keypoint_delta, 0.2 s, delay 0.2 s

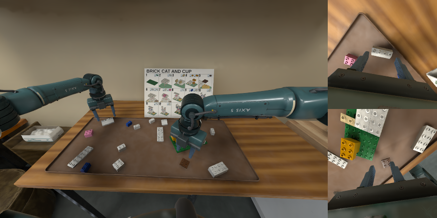R 82 378 257, 1 100 1, 80 0 -60, 43. L -327 389 486, 0 100 -1, 86 1 51, 73. Base. Camera 442, 0 57 82, 100 0 0

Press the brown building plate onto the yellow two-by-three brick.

R503513487497499494503499503 L500500500
